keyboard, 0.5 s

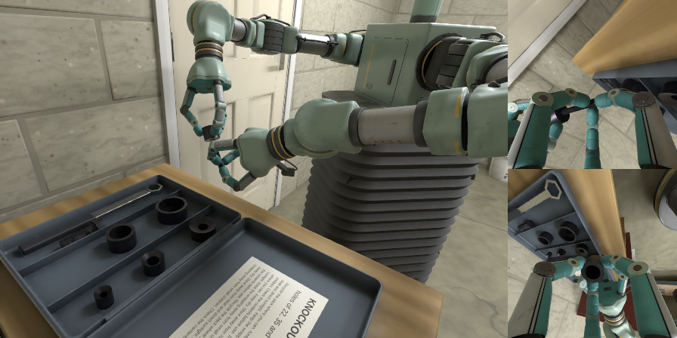R -85 197 569, 6 88 -47, 100 -3 6, 26, tips 0 -20 145, 19 11 146, -18 11 145. L -59 258 525, -73 52 45, 25 80 -54, 10, tips 0 13 131, 11 -6 132, -12 -6 132. Camera 1116, 2 45 89, 100 -5 0

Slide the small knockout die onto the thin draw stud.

R> d2 f7 s3 k9 l5 x15 index 0 1 0 L> x10
